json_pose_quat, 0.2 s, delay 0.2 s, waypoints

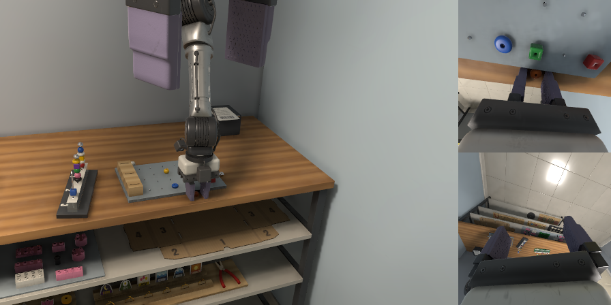R 632 -125 528, 0 0 -100, 0 -100 0, 94. L 211 364 14, 0 0 -100, 46 89 0, 28. Base. Camera 855 -385 610, -54 73 -43, 78 62 8
{"right": {"position": [0.632, -0.125, 0.528], "rotation": [0.000, 1.000, 0.000, 0.000], "gripper": 0.094}, "left": {"position": [0.211, 0.364, 0.014], "rotation": [0.002, 0.238, 0.971, -0.001], "gripper": 0.028}, "base": [0.000, 0.000, 0.000]}

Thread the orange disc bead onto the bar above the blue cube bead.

{"left": {"position": [0.211, 0.364, 0.015], "rotation": [0.002, 0.232, 0.973, -0.001], "gripper": 0.000}}
